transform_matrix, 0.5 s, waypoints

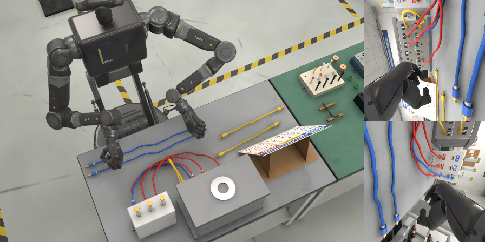R 437 -213 91, 24 -73 -64, 90 41 -13, 13, tips 17 27 107, 17 67 108, 6 43 74, -10 40 66, -21 39 60. L 454 261 78, 44 69 -58, -89 43 -17, 12, tips 17 -28 106, 17 -66 108, 6 -43 74, -10 -41 66, -21 -39 60. Base. Camera 1213 -183 1745, -45 19 -87, 41 91 -1
right matrix: -0.353 0.905 0.238 0.437 0.546 0.406 -0.733 -0.213 -0.759 -0.129 -0.638 0.091; gripper: 0.013; thumb: 0.017 0.027 0.107; index: 0.017 0.067 0.108; middle: 0.006 0.043 0.074; ring: -0.010 0.040 0.066; little: -0.021 0.039 0.060
left matrix: -0.132 -0.889 0.438 0.454 -0.585 0.427 0.690 0.261 -0.800 -0.165 -0.577 0.078; gripper: 0.012; thumb: 0.017 -0.028 0.106; index: 0.017 -0.066 0.108; middle: 0.006 -0.043 0.074; ring: -0.010 -0.041 0.066; little: -0.021 -0.039 0.060
base: 0.000 0.000 0.000

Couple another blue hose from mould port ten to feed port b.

right matrix: -0.028 0.999 0.015 0.367 0.694 0.031 -0.719 -0.280 -0.719 -0.010 -0.695 0.065; thumb: 0.017 0.028 0.106; index: 0.017 0.066 0.107
left matrix: -0.002 -1.000 0.027 0.385 -0.688 0.021 0.725 0.266 -0.726 -0.017 -0.688 0.062; index: 0.017 -0.066 0.107; middle: 0.006 -0.044 0.074
